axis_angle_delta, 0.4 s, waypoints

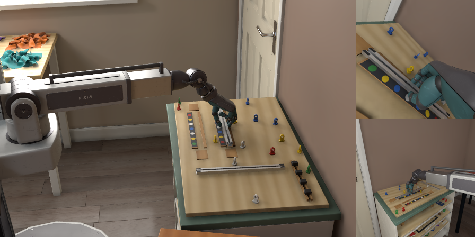R 765 -24 817, -3 -7 -100, 98 -21 -1, 17, tips 15 31 122, 24 63 122, 6 63 123, -8 28 64, -17 31 57. Base. Camera 150 -1560 1793, 23 84 -50, 96 -29 -3

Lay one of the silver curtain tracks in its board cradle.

position: 0.0 0.0 0.0; gripper: 2.1; thumb: 0.0 -0.1 0.0; index: 0.0 0.2 0.0; middle: 0.0 0.2 0.0; ring: 0.0 0.0 0.0; little: 0.1 0.0 0.1
base: 0.0 0.0 0.0
